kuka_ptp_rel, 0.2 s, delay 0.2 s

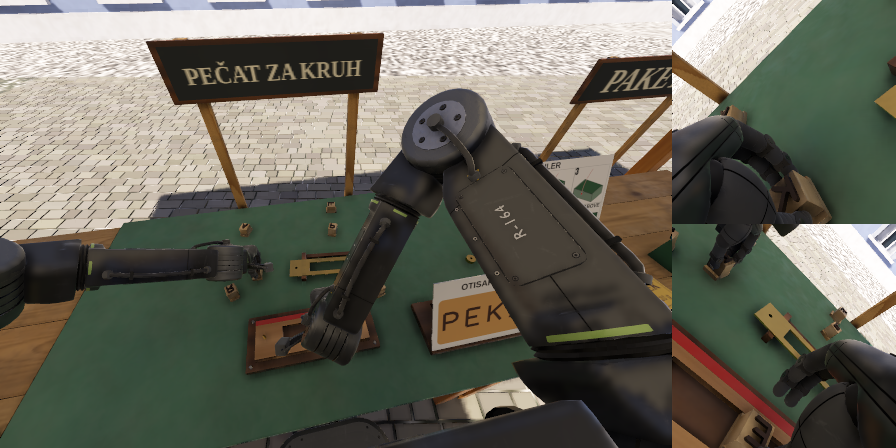R joints 106 3 -136 133 42 -76 146, 356 -25 78, 0 -2 -100, 100 -2 1, 41, tips 13 13 104, 20 66 105, 6 66 105, -8 34 56, -18 33 50. L joints 88 35 -124 101 34 -51 97, 544 135 27, 0 0 -100, -100 3 0, 23, tips 13 -21 104, 20 -57 105, 5 -57 105, -8 -34 48, -18 -35 44. Torso joints 798. Base. Camera 133 -14 609, 68 -13 -73, -19 -98 0

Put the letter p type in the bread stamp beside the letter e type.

R: PTP_REL {A1 -0.21, A2 4.30, A3 0.81, A4 -6.31, A5 2.75, A6 2.92, A7 -6.69}
R: GRIP(46.1)
L: PTP_REL {A1 0.20, A2 0.11, A3 0.01, A4 0.18, A5 0.16, A6 -0.05, A7 -0.10}
L: GRIP(8.6)
SET_torso({t1 -1.4})
